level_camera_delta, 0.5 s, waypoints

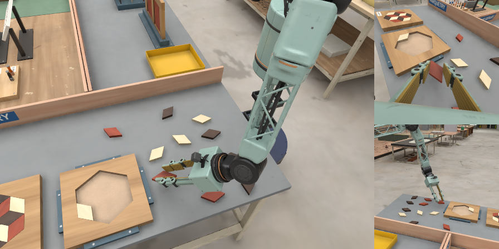R -38 843 476, -71 65 26, 35 1 94, 46. Base. Camera 928, 4 76 65, 100 -5 0

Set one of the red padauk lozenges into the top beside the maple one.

R368481484501434500491 B500500500
